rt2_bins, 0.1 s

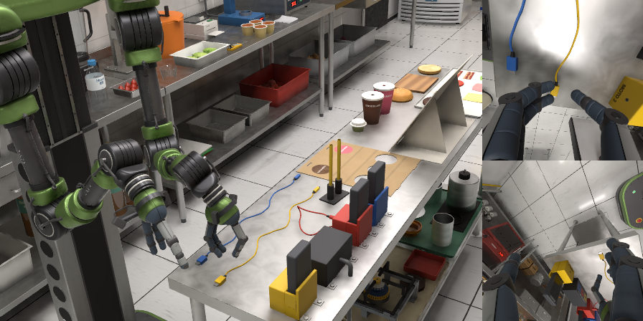R 538 -222 227, 32 0 -95, -88 37 -29, 126, tips 0 -75 146, 12 74 147, -12 74 147. L 517 1 81, 9 -4 -99, 98 16 8, 25, tips 0 21 145, 12 -20 146, -12 -20 146. Base. Camera 1273 -908 965, -53 70 -47, 82 57 -7

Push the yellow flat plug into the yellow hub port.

0 128 128 128 128 128 128 0 128 128 128 128 128 128 128 128 128 127 125 121 130 131 123 202 128 128 128 128 128 128 128 128 128 128 128 128
